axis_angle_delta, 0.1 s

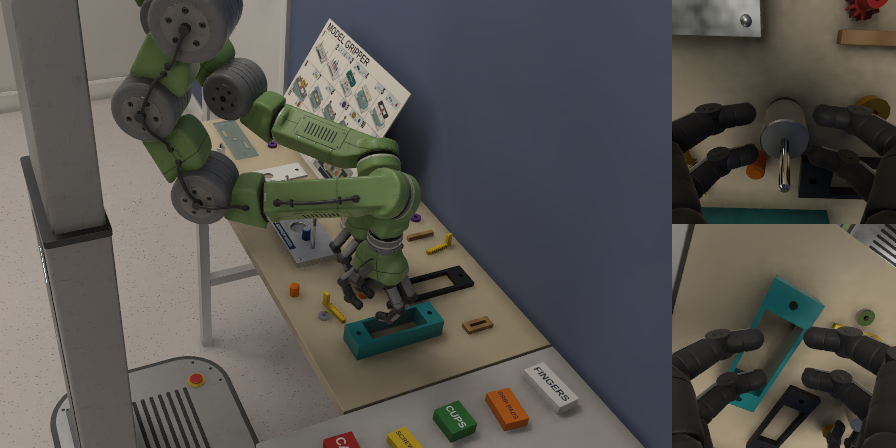R 342 -369 85, 0 0 -100, -51 86 0, 28, tips 18 -21 131, 18 22 131, -18 22 131, -18 -22 131. L 415 -196 28, -1 0 -100, 100 0 -1, 40, tips 18 28 131, 18 -28 130, -18 -28 130, -18 28 130. Base. Camera -224 -1238 1050, 38 70 -60, 90 -42 8

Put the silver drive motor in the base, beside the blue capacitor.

right position: 0.0 0.0 0.0; thumb: 0.0 0.0 -0.1; index: 0.0 0.0 -0.1; middle: 0.0 0.0 0.0; ring: 0.0 0.0 0.0
left position: 0.0 0.0 -0.5; rotation: -0.79 -0.62 0.03 0.4; gripper: 2.7; thumb: 0.0 -0.8 0.0; index: 0.0 0.8 0.0; middle: 0.0 0.8 0.0; ring: 0.0 -0.8 0.0
base: 0.0 0.0 0.0
